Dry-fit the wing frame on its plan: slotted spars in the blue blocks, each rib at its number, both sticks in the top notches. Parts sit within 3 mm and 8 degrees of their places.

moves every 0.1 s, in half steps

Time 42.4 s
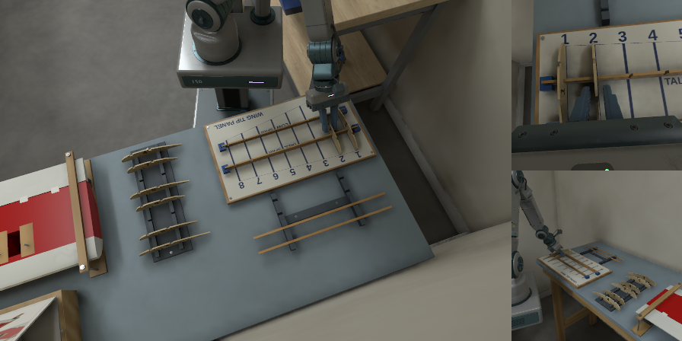C568 R556708364518583447405500468020e512583426

hold
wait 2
R499486499
R499472499
R493458496500502500500
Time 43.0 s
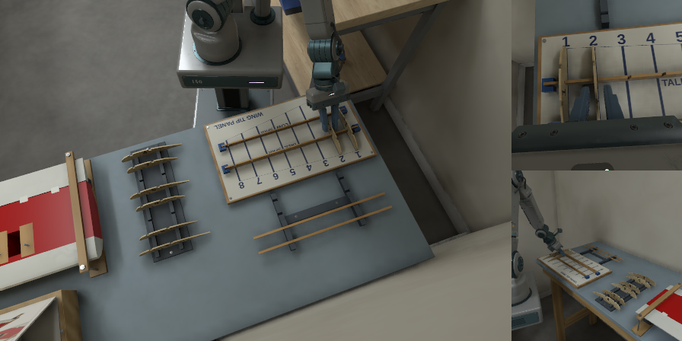C568 R556705363518583447405500468020e510582427

R484456490500506500500
R463458472500514500500
R442466454500522500500
R420474438500530500500
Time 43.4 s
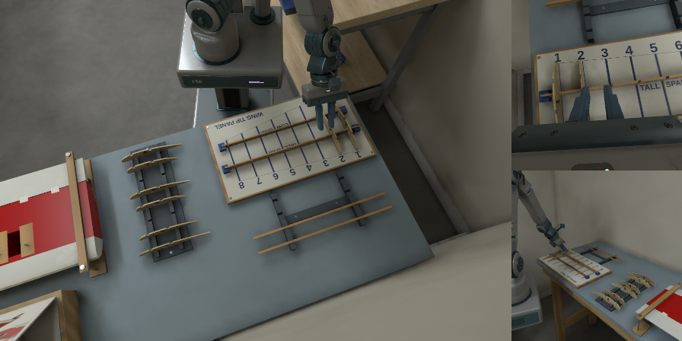C568 R551697360515583446403500474020e502578428

R410480431500536500500
R403486427500540503500
R405492426500540503500
R405496426499538501500
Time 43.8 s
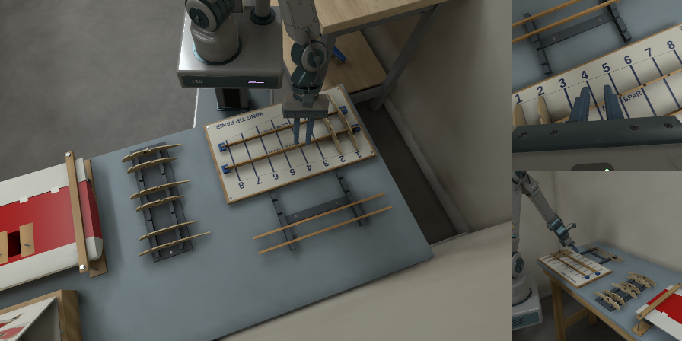C568 R530694344498583444400499503020e498578423

R403496427497538500500
R400498427499538501500
R403500427500538500500e505514460
R406500427500538500500
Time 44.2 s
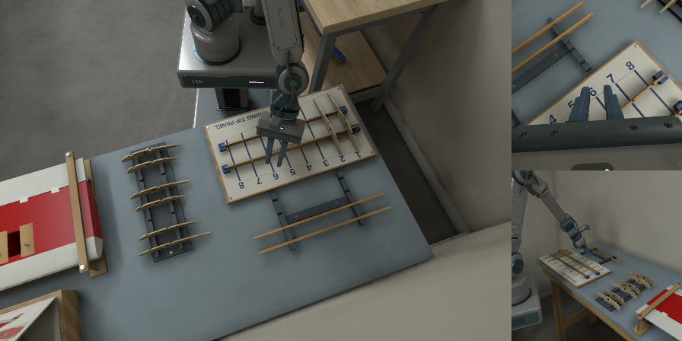C568 R510693329483582446404499530020e497580416

R406498430499538501500
R403498430499540501500
R403500430499540501500
R405500429499538501500
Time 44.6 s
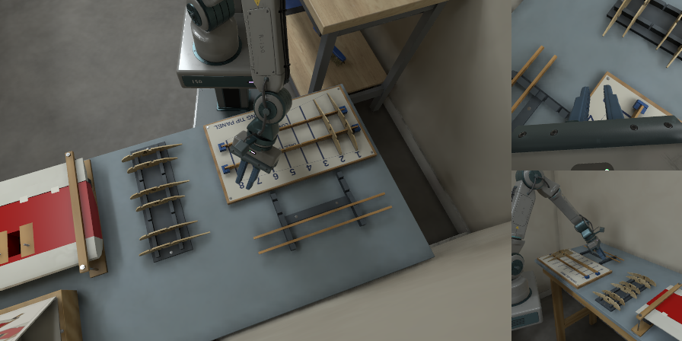C568 R491693314468582453416499555020e497584405

R405500429499538501500
R406498430499538501500
R408498431499538501500
R408500431497538500500
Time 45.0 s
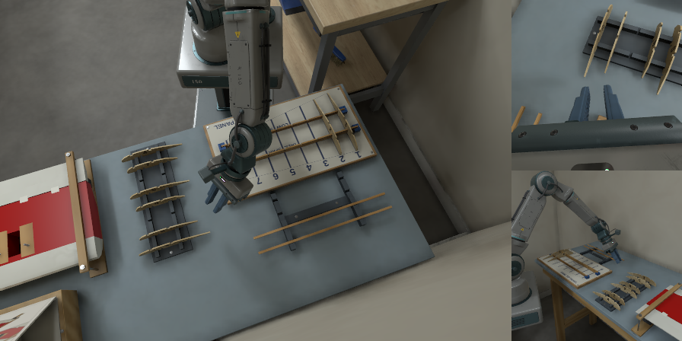C568 R474693302457582461432499573020e494591391

R405502431497538500500
R406508433500538500500
R412514436500536500500
R426524444499530501500
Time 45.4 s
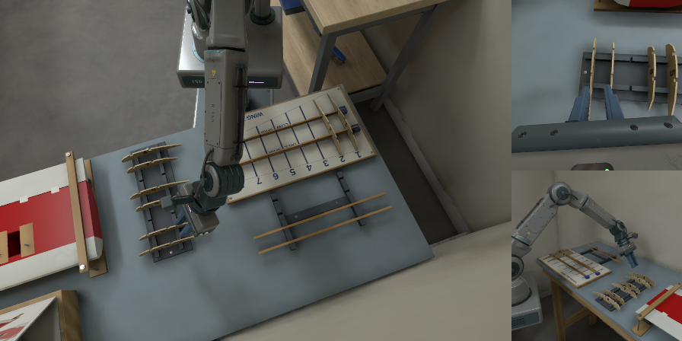C568 R454694288448582474454499589020e488602376

R443530458499522501500
R466530475499514501500
R484526487
R496514496
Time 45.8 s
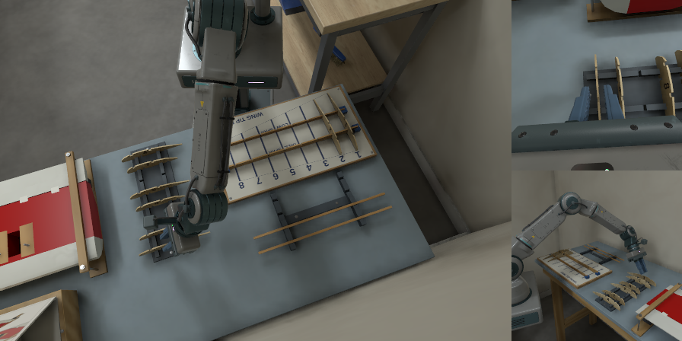C568 R444701280445581482467499595020e485611368

R500504500
hold
hold
R500510500
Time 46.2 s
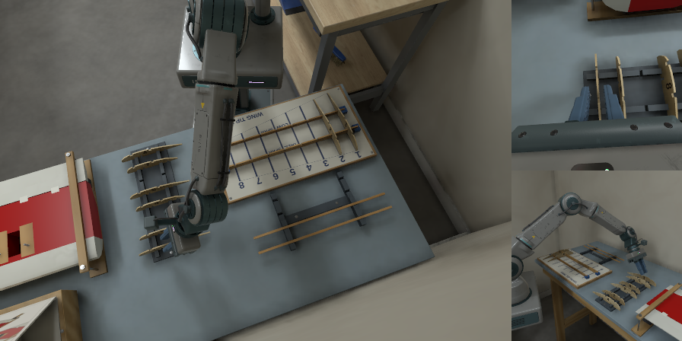C568 R444701280445581481467500594020e486611368

R500520500
R500530500
R500530500
R500526500
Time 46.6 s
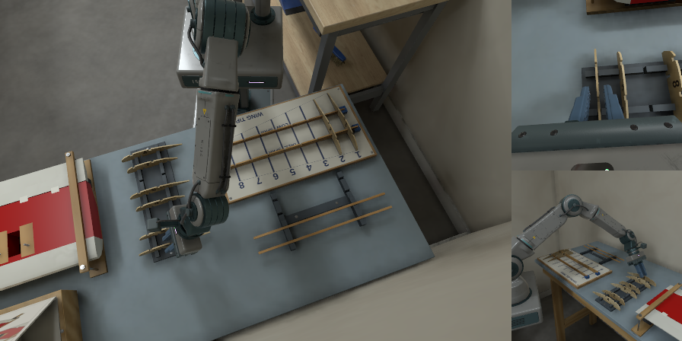C568 R444706280445581481467499594020e486614366

R500520500
hold
hold
R500500500
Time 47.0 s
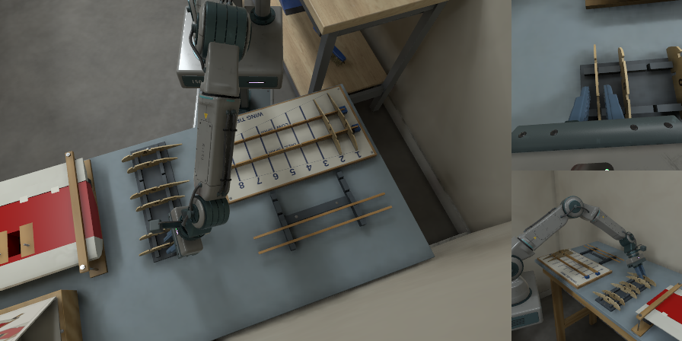C568 R444709280445581481467499594020e486615365

R500500500500500500480
hold
hold
hold
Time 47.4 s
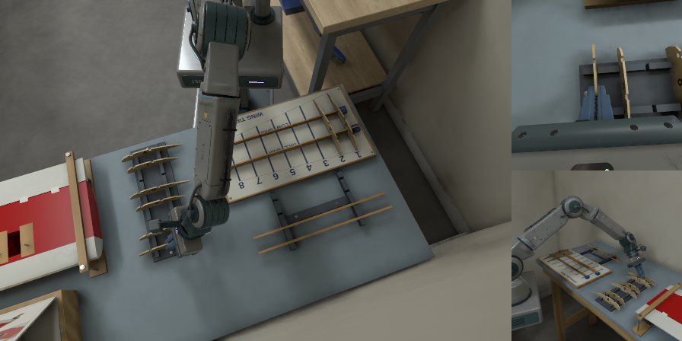C568 R444709280444581482468499595002e486615365

hold
hold
R501486499e506494506
R501470499
R501454499
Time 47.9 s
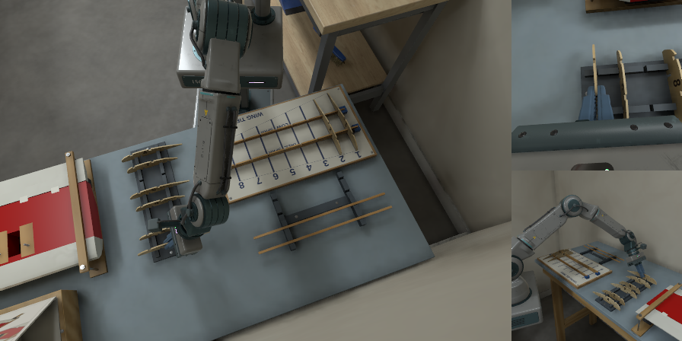C568 R444707280444581482467499595002e487614366

R501450501
R514456514500494500500
R531464528500486500500
R554472542500476500500
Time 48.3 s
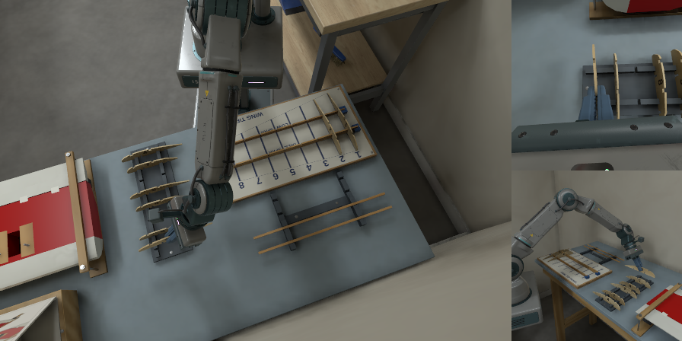C568 R448697283446581477461500592002e487607372

R570478555500468500500
R581484563500462500500
R584488569501460499500
R587494569501460499500
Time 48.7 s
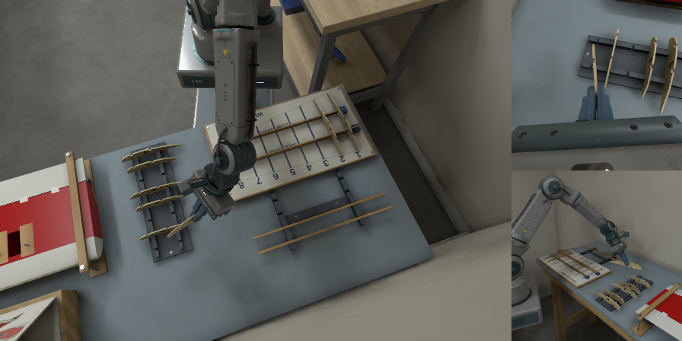C568 R465694296454581464438500578002e492594386

R588496570501460499500
R590498569500460500500
R588498570500460500500
R587500569500462500500e517470565
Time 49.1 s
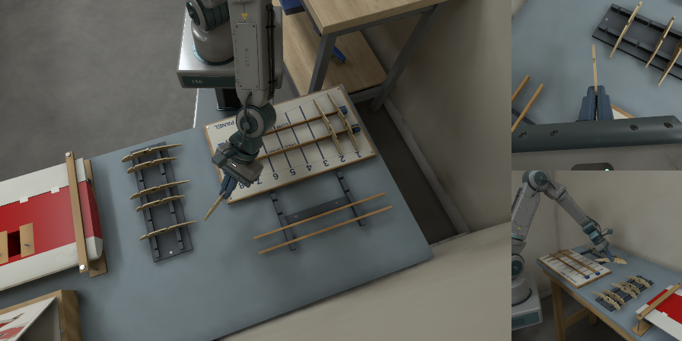C568 R481693309465581453420500560002e495586401

R588500570501462499500e516474564
R588502570503460500500e510478561
R588502570501460501500e502480558
R590500571500460500500e499482555
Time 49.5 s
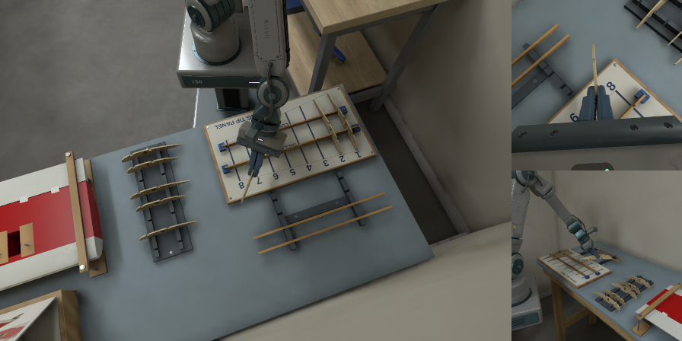C568 R501693325480581445405499533002e498581413

R590500571500460500500e499482552
R590500571501460499500
R590502571501460499500
R588502573500460500500
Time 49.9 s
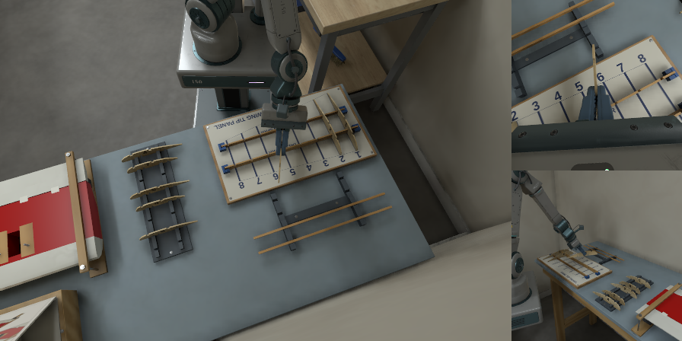C568 R520693340497581442400500505002e497578423

R590502574500460500500
R590506574501460499500
R585512570501462499500
R573522560500466500500
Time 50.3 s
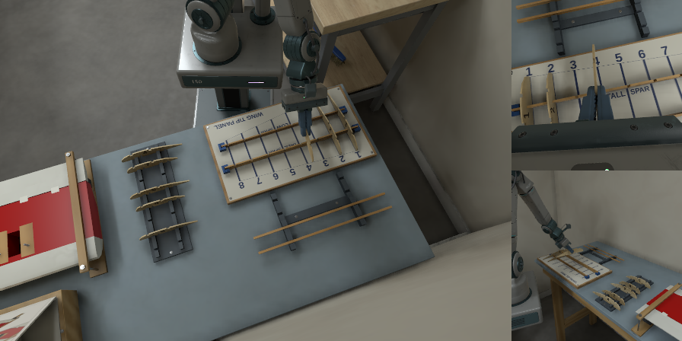C568 R538695355513581443403500477002e497577429

R558528546500474500500
R536528529500484500500
R516524513
R503514503501498499500
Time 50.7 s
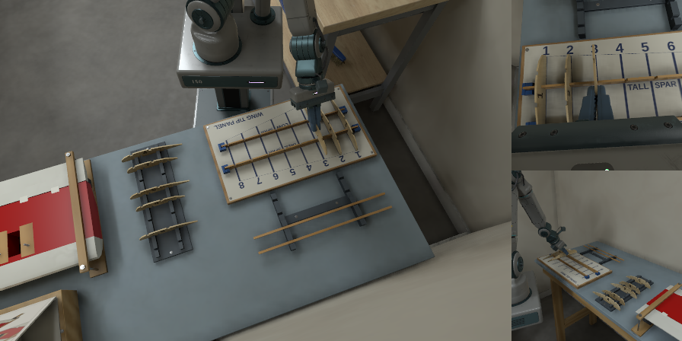C568 R544701360518581445405499468002e502578429

R500506500
hold
hold
hold
R500504500
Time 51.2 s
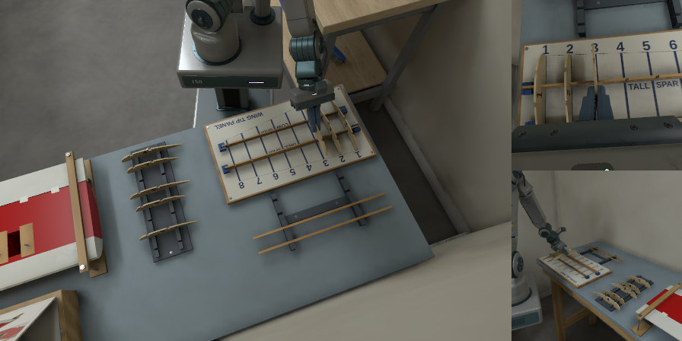C568 R544701360519582445405500468002e502578428

R499508499
R499510499
R500510500
R500510500
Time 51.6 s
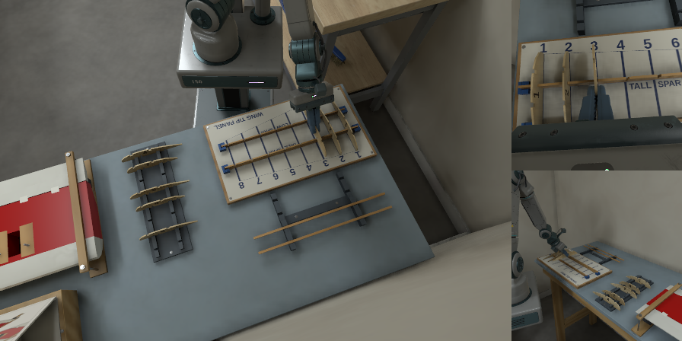C568 R544703360519582445405500468002e503579426

R500510500
R499510499
R499510499
R500512500
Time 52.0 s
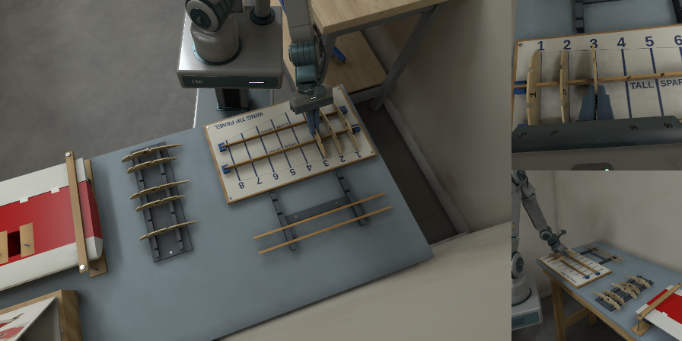C568 R544705360519582445405500468002e504580424

R499512501
R500512500
R500510500
R500506500499500499500
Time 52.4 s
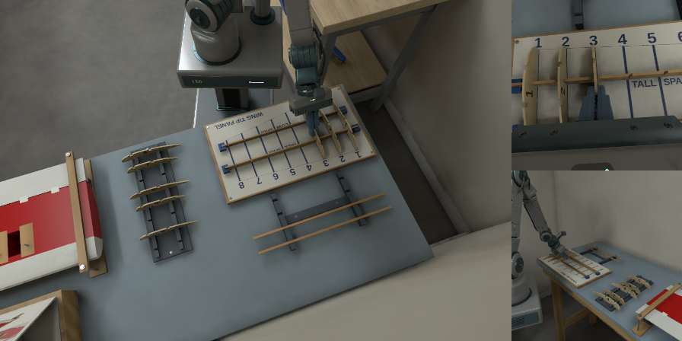C568 R544707360519582445405500468002e505581422

hold
hold
hold
R500500500500500500518
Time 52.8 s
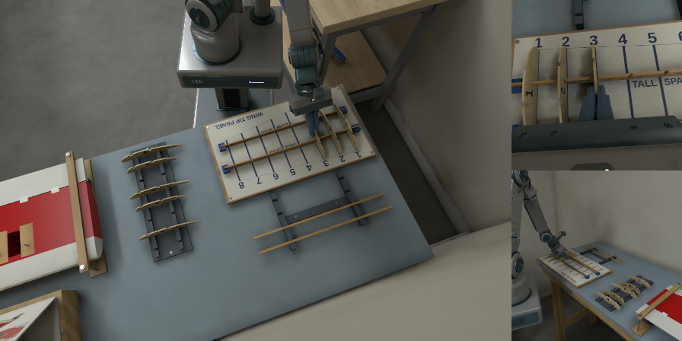C568 R544707360519581445405500468008e505581422

hold
hold
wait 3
R500486500e499494518
R497470500
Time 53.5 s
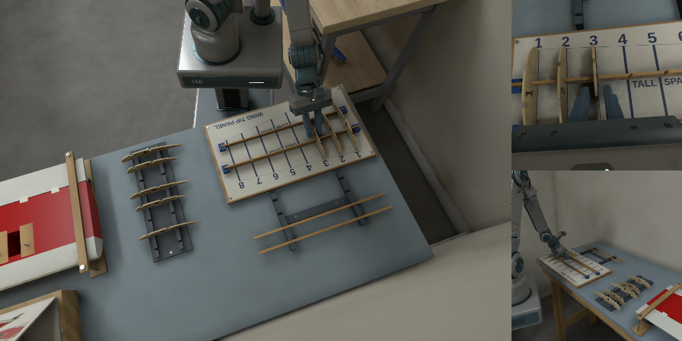C568 R544707359519581445405500468020e505581423

R490456499501502501500
R477454495501508501500
R456458488500518500500
R429466481500528500500
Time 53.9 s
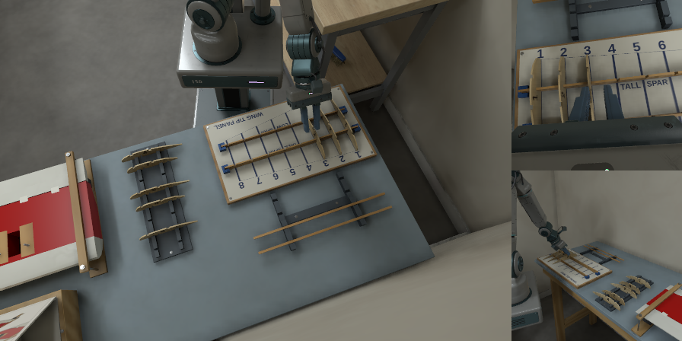C568 R541699359517582445404500471020e500577431

R405476474500536500500
R395484475501540499500
R392490475500542500500
R390494475501542501500
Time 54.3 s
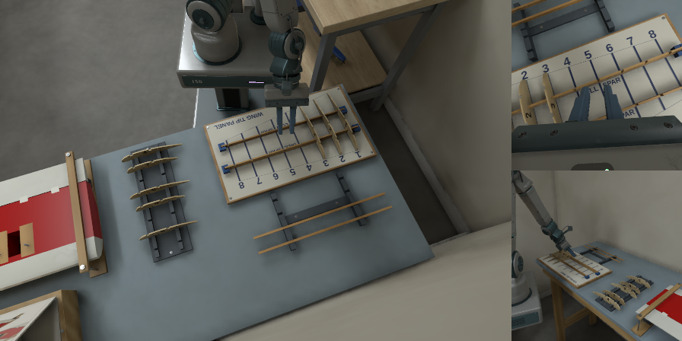C568 R519694354501582442400501500020e491574431

R391496477501542501500
R390498481503542500500
R388498482500542500500
R388498482500542500500
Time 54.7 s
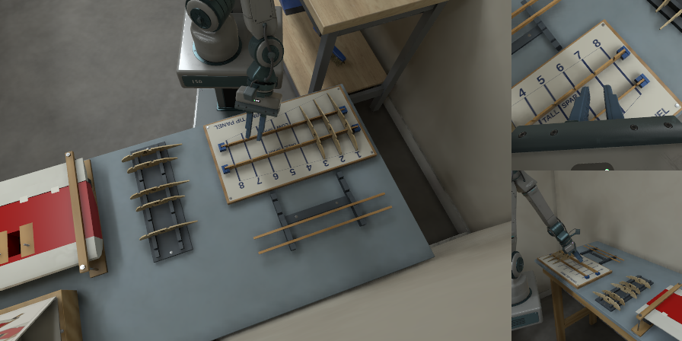C568 R499693350486583445403501525020e486574430

R388500485500542500500
R388500488501540501500e498502487
R387500490501540501500
R388500491500542500500
